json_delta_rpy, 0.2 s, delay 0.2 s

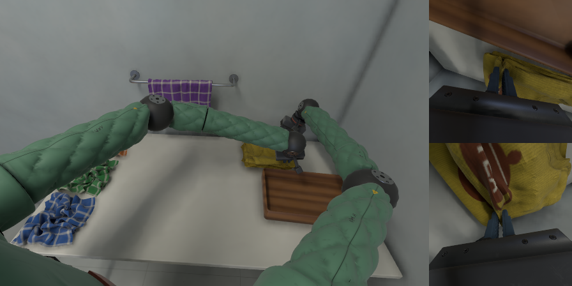R 1029 -304 64, 0 37 -93, -9 93 37, 9. L 878 -340 63, 50 -5 -87, -22 96 -18, 8. Base. Camera 101 -234 745, 73 23 -64, 31 -95 2

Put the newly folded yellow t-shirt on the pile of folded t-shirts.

{"right": {"grip": 0.06}, "left": {"position": {"x": 0.4, "y": 0.1, "z": -0.4}, "grip": 0.05}}
